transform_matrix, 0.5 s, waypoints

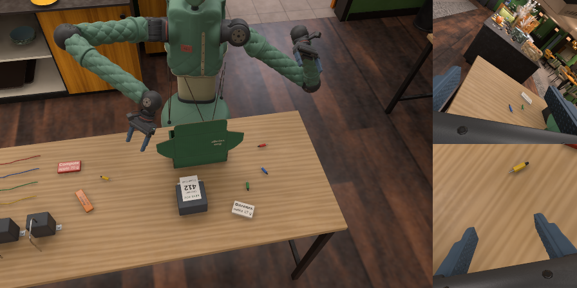R 863 -225 126, 51 -36 -78, -58 -81 0, 74. L 531 547 302, 99 14 -10, 17 -89 43, 110. Base. Camera 1783 81 1423, -58 3 -81, 0 100 4
right matrix: 0.637 -0.580 0.507 0.863 -0.456 -0.814 -0.359 -0.225 0.621 -0.002 -0.784 0.126; gripper: 0.074
left matrix: 0.030 0.167 0.985 0.531 0.437 -0.889 0.138 0.547 0.899 0.426 -0.100 0.302; gripper: 0.110
base: 0.000 0.000 0.000

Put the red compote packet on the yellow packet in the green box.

right matrix: 0.431 -0.820 0.377 0.886 -0.621 -0.573 -0.536 -0.353 0.655 -0.003 -0.756 0.117; gripper: 0.087
left matrix: 0.029 0.167 0.985 0.531 0.436 -0.889 0.138 0.547 0.899 0.426 -0.099 0.302
